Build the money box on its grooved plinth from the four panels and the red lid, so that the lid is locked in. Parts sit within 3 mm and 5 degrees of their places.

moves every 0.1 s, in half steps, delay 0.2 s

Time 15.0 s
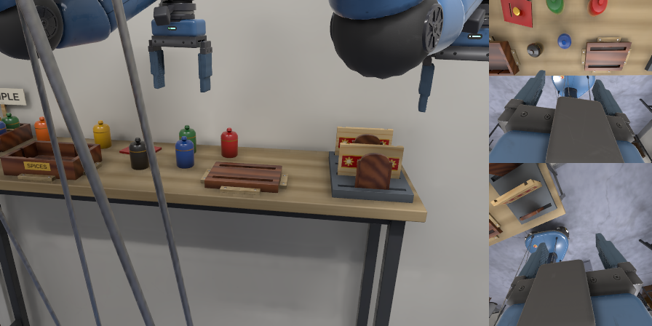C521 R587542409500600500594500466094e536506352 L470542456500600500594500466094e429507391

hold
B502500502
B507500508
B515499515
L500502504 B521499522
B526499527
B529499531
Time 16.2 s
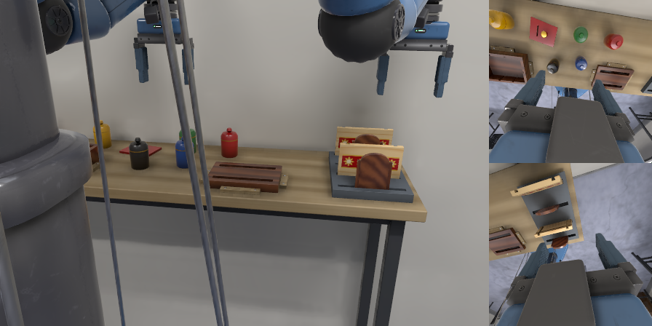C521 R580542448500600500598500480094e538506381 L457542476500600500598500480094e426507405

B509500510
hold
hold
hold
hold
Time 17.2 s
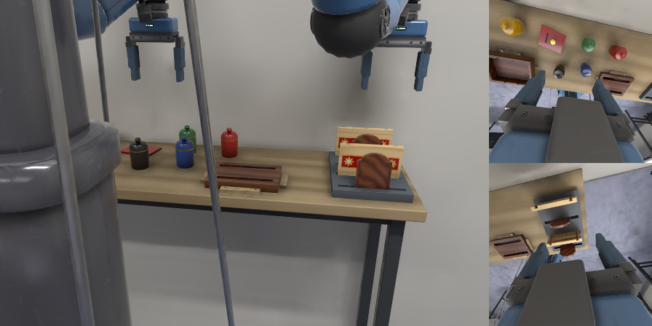C521 R577542458500600500599500485094e537506392 L453542481500600500599500485094e424507410

hold
R499494498 L499494498
R500486500e500486500 L500486500e500486500
R501480502e500478500 L501480502e500478500
Re500484500 L500488500e500484500
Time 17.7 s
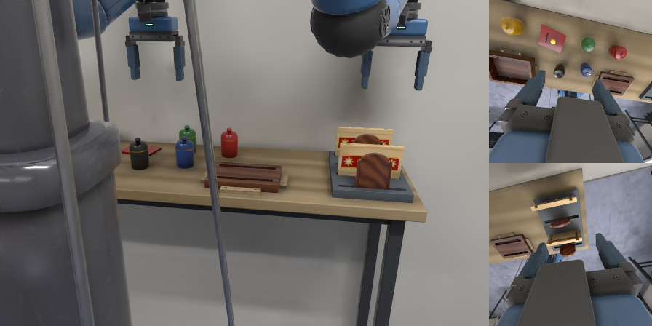C521 R576541458500600500599500485094e537506392 L453541481500600500599500485094e424507410

R499498498
hold
hold
hold
R499506503500506500460
R497516506500518500460
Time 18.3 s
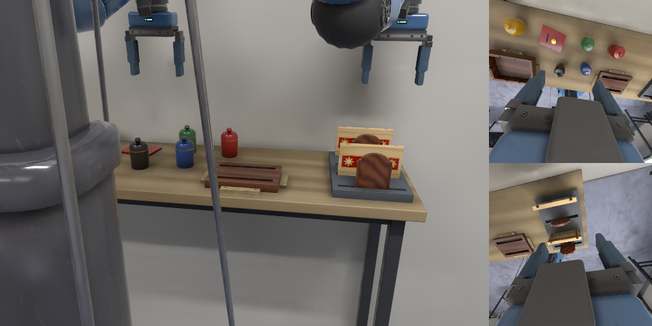C521 R576539458500600500599500485094e537503392 L453539481500600500599500485094e424504410

R495538515500542500460
R492560526500566500500
R490570534500586500460
R488568539502600499464
R488558539502606499500
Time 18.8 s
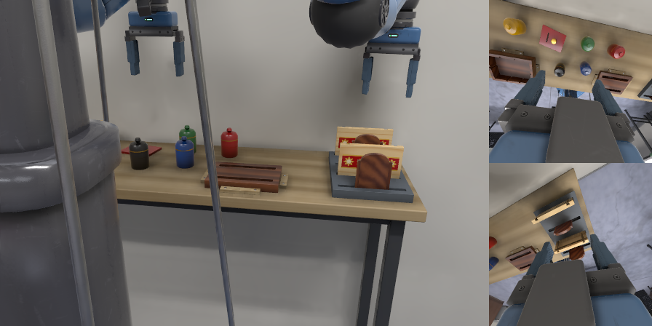C521 R575548461500600499590500455067e537503393 L453539481500600500599500485094e424504410

R487546538502602499500
R489528532502590499500
R490516527500576500500
R493506520500556500500
R495502515502538499500
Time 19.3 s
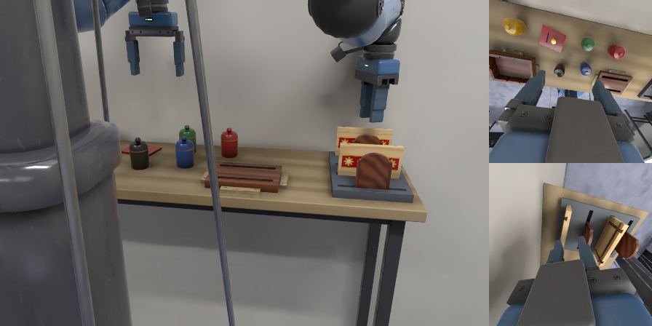C521 R572562471500600500518500402031e537500400 L453539481500600500599500485094e424504410

R497500506502522499500
R498500501501510502500
R500500500
hold
R500500500500500500500
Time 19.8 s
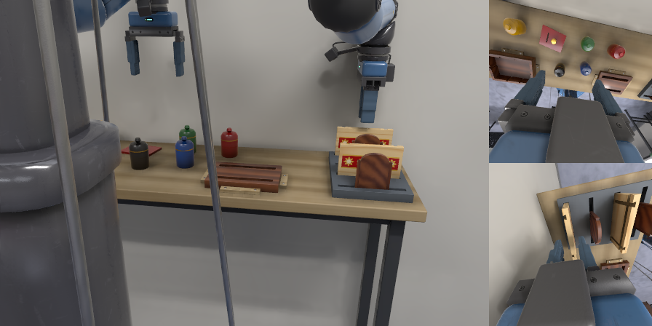C521 R571563475500600500485500401031e537499402 L453539481500600500599500485094e424504410

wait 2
R499502498
R499506498
R499520498
R500536500
R500550500
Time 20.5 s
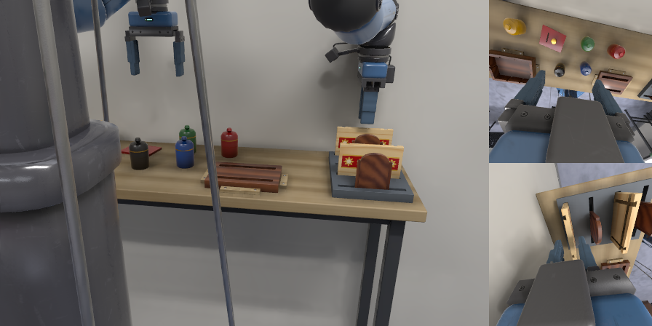C521 R571564475500600500485500401031e537499402 L453539481500600500599500485094e424504410

R500556500
R500550500
R500540500
R499526498
R500512500
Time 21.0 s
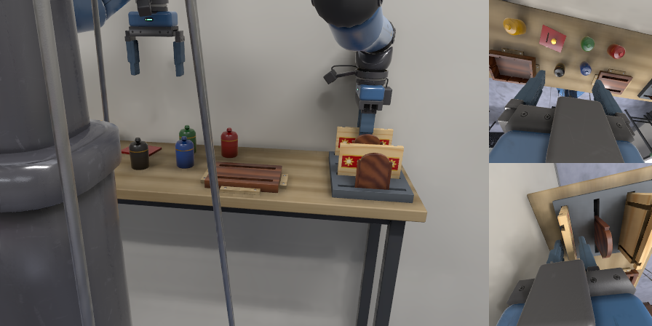C521 R571577475500600500485500401031e538497405 L453539481500600500599500485094e424504410

hold
hold
R500498500500500500469
R499500498
hold
hold
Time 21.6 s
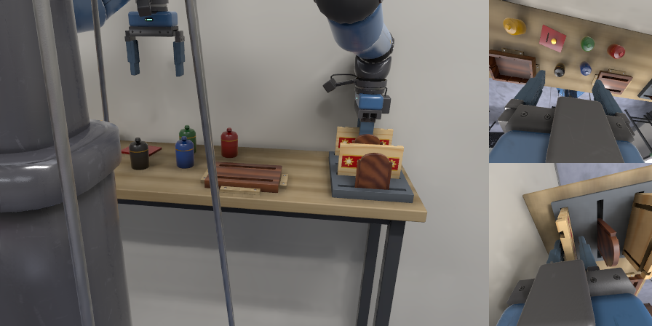C521 R571581475500600500485500401031e539496406 L453539481500600500599500485094e424504410

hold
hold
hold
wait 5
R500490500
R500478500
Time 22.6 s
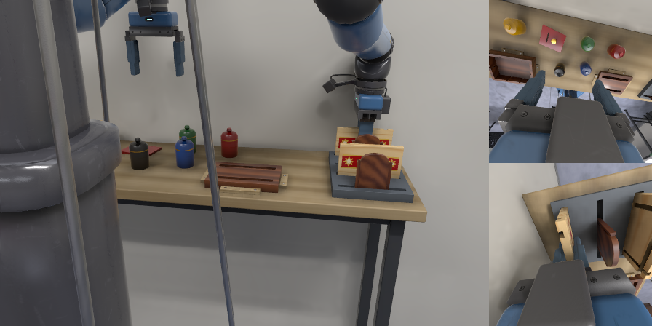C521 R571581475500600500485500401015e539496406 L453539481500600500599500485094e424504410

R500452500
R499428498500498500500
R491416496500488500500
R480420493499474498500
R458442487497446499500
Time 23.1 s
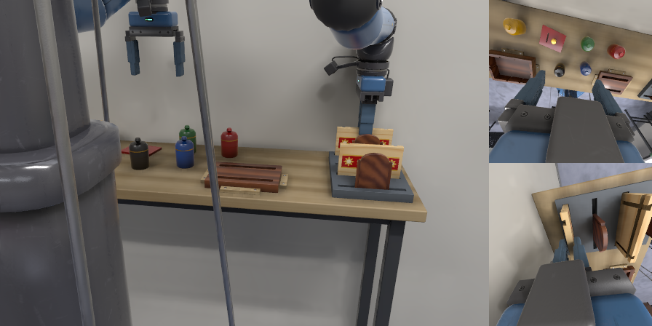C521 R571569475500600501487501401012e538498403 L453539481500600500599500485094e424504410

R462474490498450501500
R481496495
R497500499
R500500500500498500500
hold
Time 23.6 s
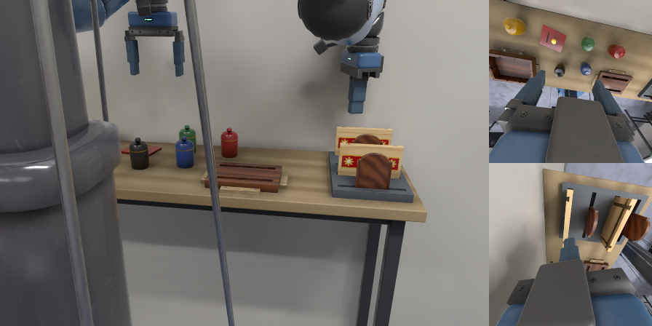C521 R564559473500600500516500401000e533501399 L452539481500600500599500485094e424504410

hold
R507508500500510500531
R516518504500522500500
R527520507500534500500
R531518510500540500500
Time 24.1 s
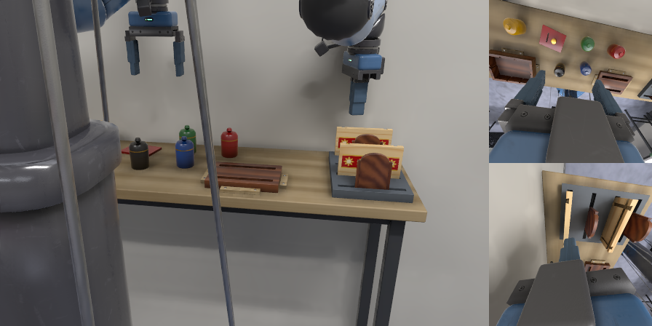C521 R565560473500600500512500401000e534501399 L453539481500600500599500485094e424504410

R525512507500530500500
R513504502500516500500
R504498500500508500500
hold
hold
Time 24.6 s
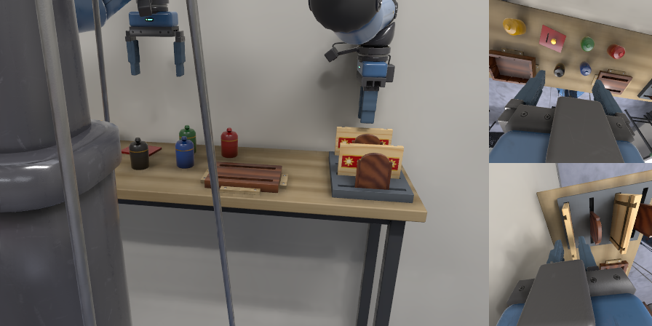C521 R571563475500600500487500401031e537499402 L453539481500600500599500485094e424504410

hold
hold
R500504500
R499508498
R499520498
R497536499
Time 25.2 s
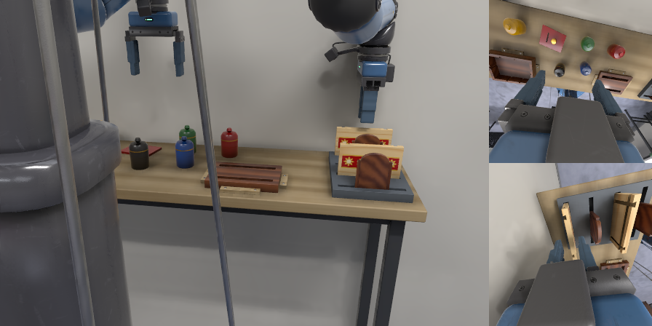C521 R571564475500600500486500401031e537499402 L453539481500600500599500485094e424504410

R497548499
R500554500
R502550499
R500542500
R500526500
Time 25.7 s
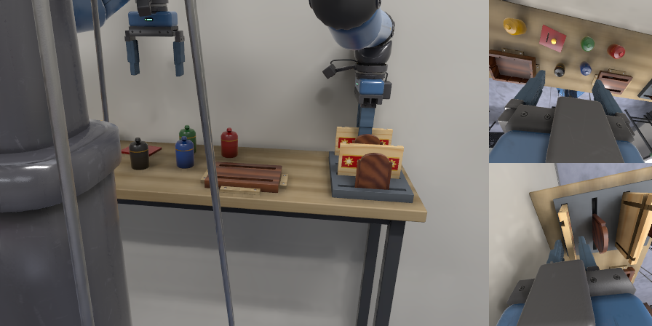C521 R570574475500600499486499401031e538498404 L453539481500600500599500485094e424504410

R500510500
R500502500
hold
hold
R500498500500500500469
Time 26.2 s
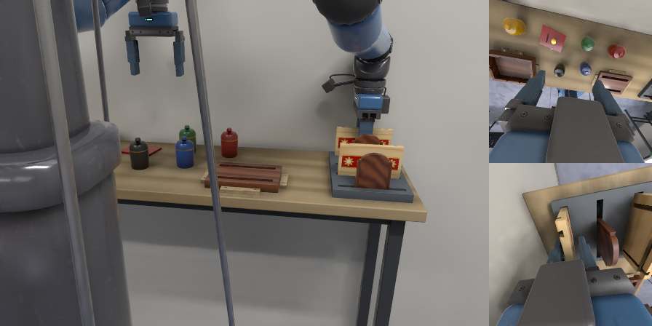C521 R570581475500600500486500401031e539496406 L453539481500600500599500485094e424504410

hold
R500500500
hold
hold
hold
hold
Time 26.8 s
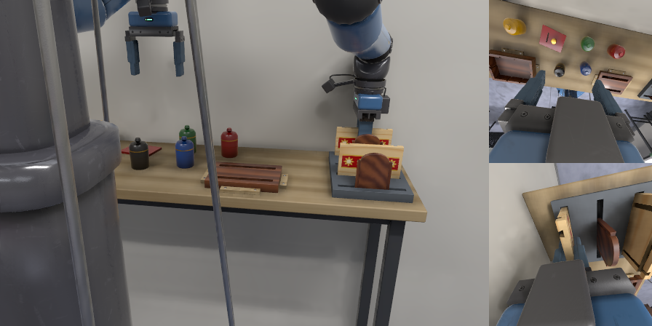C521 R570581475500600500486500401015e539496406 L453539481500600500599500485094e424504410

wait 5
R499492498
R499478498
R499452498
R499428498500498500500
R491416496500488500500
R480418493500474500500
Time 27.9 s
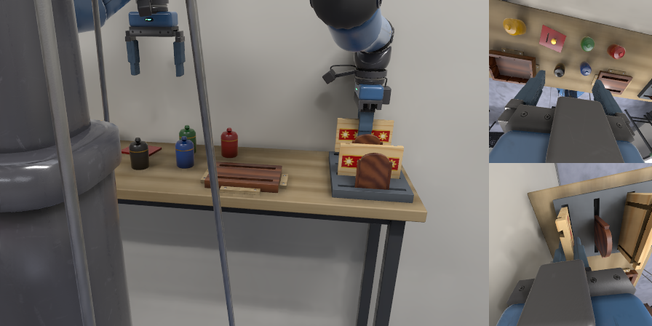C521 R570573475500600500487500401015e538498404 L453539481500600500599500485094e424504410

R459444489500448500500
R441470486498422501500
R429488481498404501500
R423496480500398500500
R422500478500396500500
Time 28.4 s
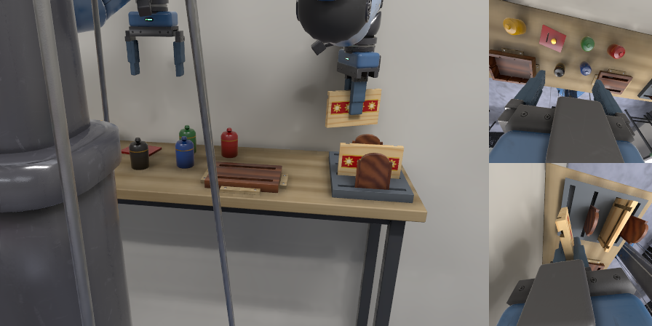C521 R560558472500600500533500406015e533502398 L453539481500600500599500485094e424504410

R422500478498396501500
R423500480498396501500
R422500481500396500500
R422500481500394500500
R422500478500394500500
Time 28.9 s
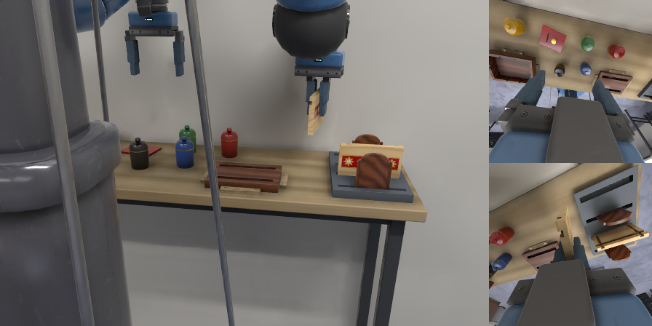C521 R539558466500600500597500476015e524507389 L453539481500600500599500485094e424504410

R423500480498396501500
R423500480498398501500
R426500480500400500500
R431500480501406502500
R442508483499418503500
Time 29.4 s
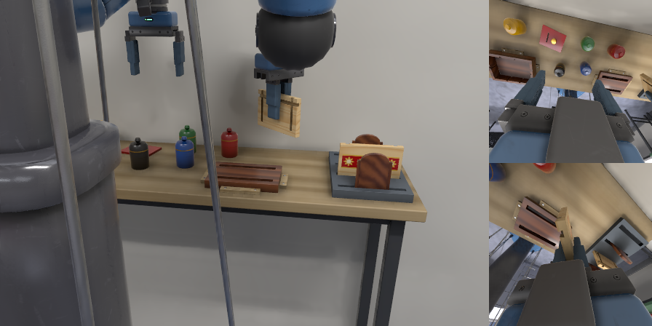C521 R518558460501600500573500568015e518509382 L453539481500600500599500485094e424504410

R451518487498434501500
R465536492500454500500
R479554496500470500500
R491562496500484500500
R496556498
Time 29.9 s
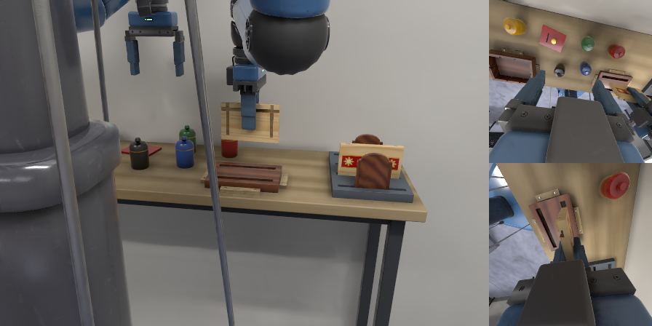C521 R504564457500600500519500598015e515510378 L453539481500600500599500485094e424504410

R499538498
R500520500
hold
hold
hold
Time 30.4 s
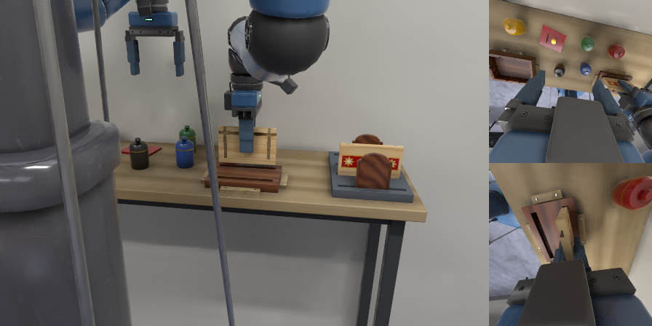C521 R503575456500600500515500599015e515510378 L453539481500600500599500485094e424504410

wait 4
R500500500
R500502500
R500506500
R500508500
R502508499
R502508499
R500510500
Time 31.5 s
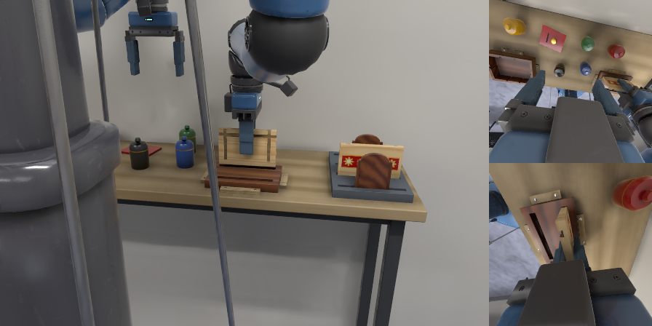C521 R503576456500600500515500599015e515510378 L453539481500600500599500485094e424504410

R500510500
R499510498
R499510498
R500508500
R500504500
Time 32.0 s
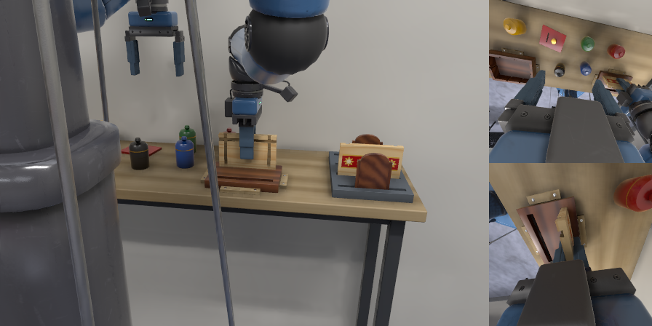C521 R504579456500600500515500599015e515510378 L453539481500600500599500485094e424504410

R500502500
hold
hold
R500502500500500500516
R500500500
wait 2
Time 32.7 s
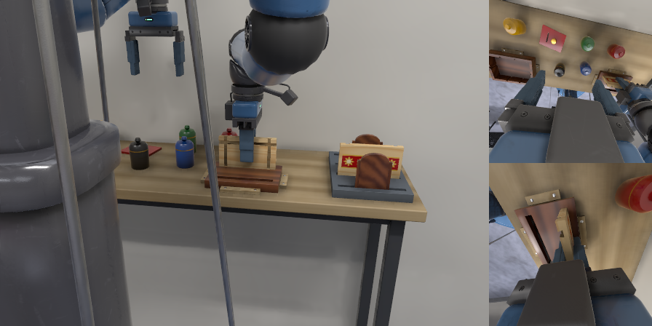C521 R504580456500600500515500599015e515510378 L453539481500600500599500485094e424504410

hold
hold
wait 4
R500496500
R500490500
R499472498
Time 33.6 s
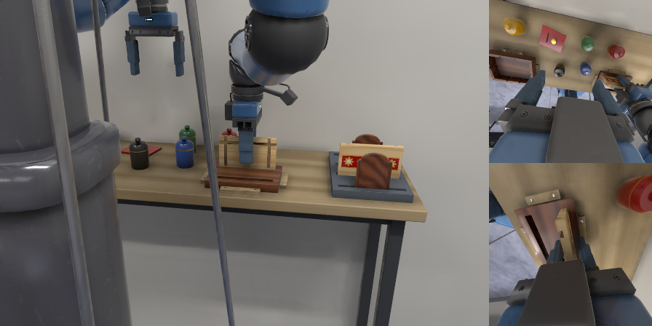C521 R504580456500600500515500599031e515510378 L453539481500600500599500485094e424504410

R499446498
R506434499
R516436495
R539452491
R566474487
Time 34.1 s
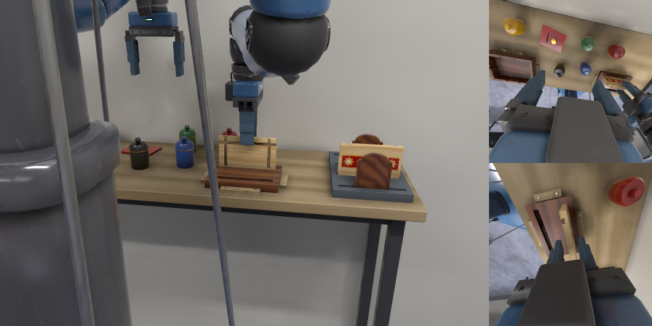C521 R504570456500600500515500599031e515510377 L453539481500600500599500485094e424504410

R592490484
R608498479
R614500478
R617500478
R615500479
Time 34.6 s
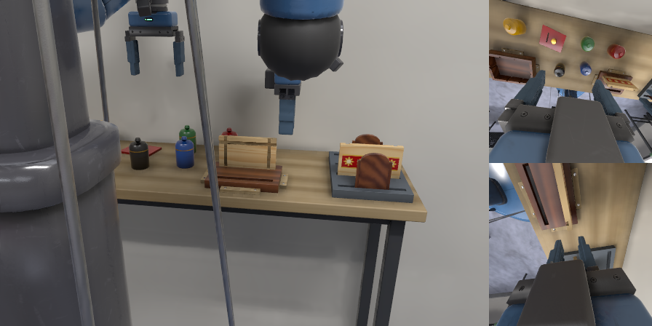C521 R527563452499600500515500599031e519511373 L453539481500600500599500485094e424504410

R611500480
R602500480
R590500485
R570500489
R549500493
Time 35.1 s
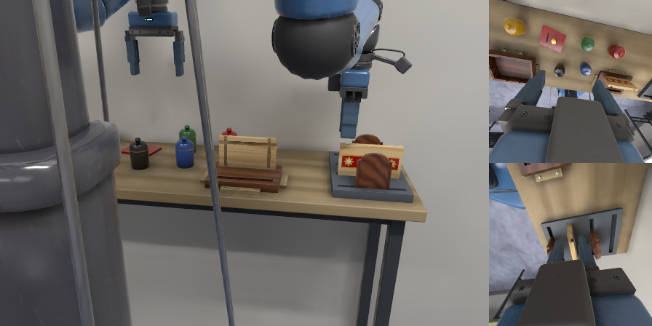C521 R556563447499600500515500599031e523510374 L453539481500600500599500485094e424504410

R529500495
R514500496
R506500499
hold
hold
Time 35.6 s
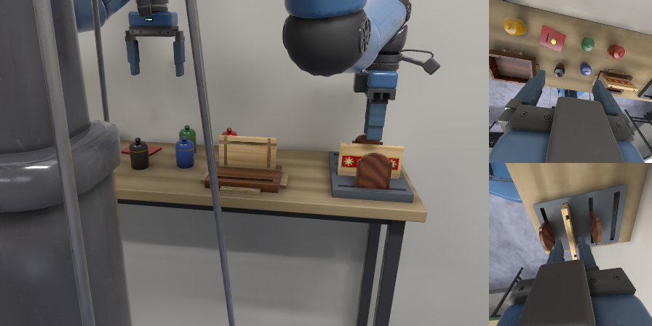C521 R566563445500600500515500599031e527510376 L453539481500600500599500485094e424504410

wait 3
R499502498
R499508498
R498522501
R498536501
R500548500
